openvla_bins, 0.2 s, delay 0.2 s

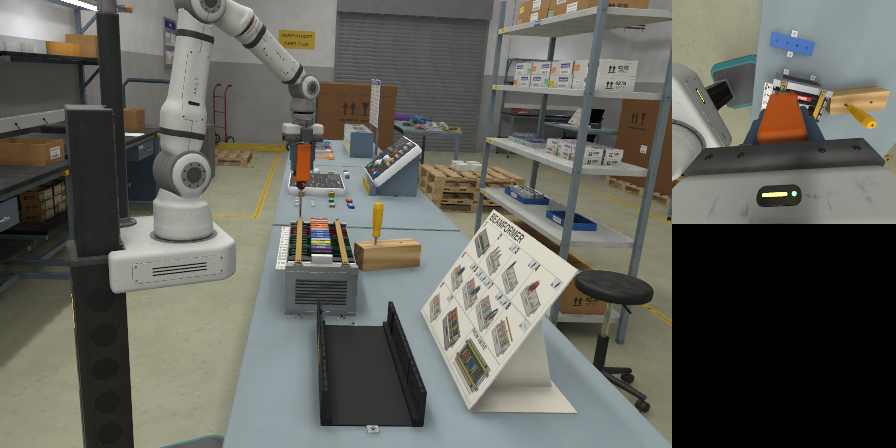R -99 -168 1628, -4 96 26, 94 -5 34, 42. Base. Camera 549, 5 -97 -26

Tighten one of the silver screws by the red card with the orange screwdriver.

128 128 128 128 128 128 74 128 128 128
